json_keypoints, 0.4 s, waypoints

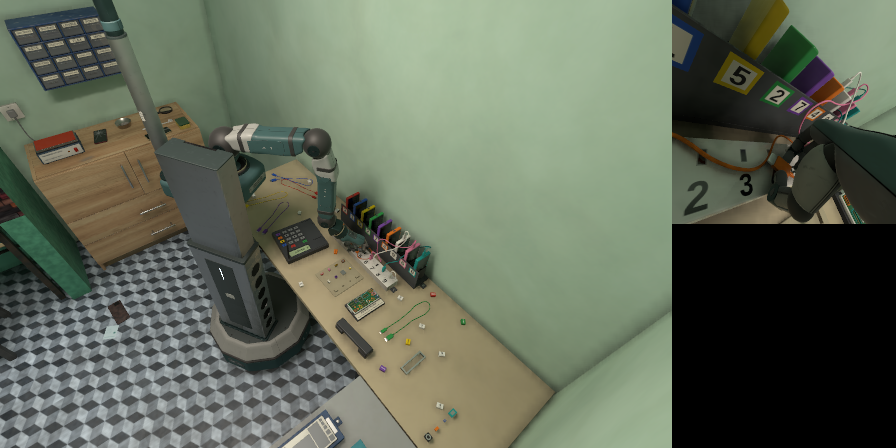R 157 -496 30, -2 -12 -99, 22 -97 11, 4, tips 18 33 106, 18 61 108, 6 43 69. Base. Camera -797 -754 1249, 64 24 -73, 37 -93 1
{"arm": {"points": [159.4, -481.0, 148.7, 153.9, -483.9, 28.3, 159.3, -507.4, 31.1], "thumb": [17.6, 32.8, 105.7], "index": [18.0, 60.7, 107.9], "middle": [6.4, 43.5, 69.3]}, "base": [0.0, 0.0, 0.000]}

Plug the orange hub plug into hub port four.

{"arm": {"points": [170.5, -495.4, 148.7, 154.9, -488.0, 29.4, 161.8, -509.0, 29.3], "thumb": [18.0, 33.0, 106.0], "index": [18.3, 58.4, 106.7], "middle": [6.4, 44.2, 68.5]}}
